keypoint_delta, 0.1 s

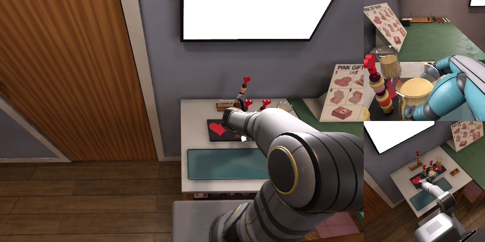R 307 503 423, 25 71 66, 94 -1 -35, 52, tips 12 7 105, 18 72 105, 3 72 105. Base. Head -1 50. Camera 696, 0 76 65, 100 0 0

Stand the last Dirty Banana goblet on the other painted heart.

R462497526492500494468501518t503517499i500490499m500493499 B500500500
